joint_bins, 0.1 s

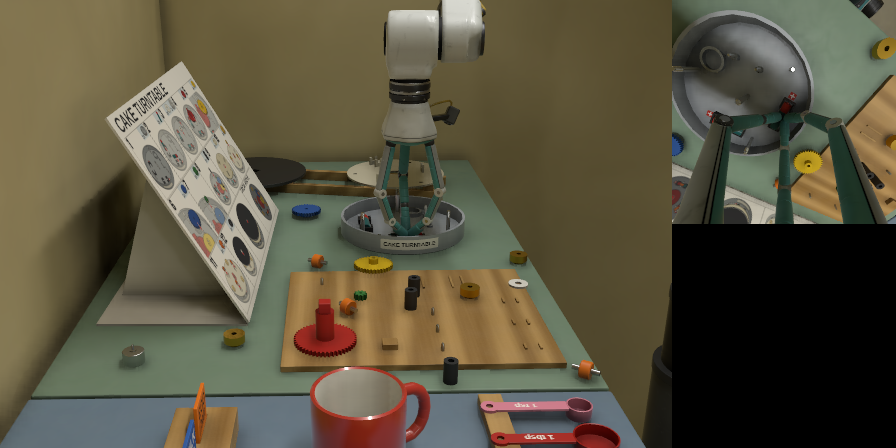R joints 99 11 -121 106 90 -60 -8, 492 60 28, 0 0 -100, -18 98 0, 2, tips 0 -11 198, 5 4 199, -4 3 199. Torso joints 411. Base. Camera 442 1190 459, 13 -93 -35, -99 -14 -1

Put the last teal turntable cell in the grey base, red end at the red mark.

128 128 128 128 128 128 128 30 128 126 129 132 130 129 123 130 129 128 128 128 128
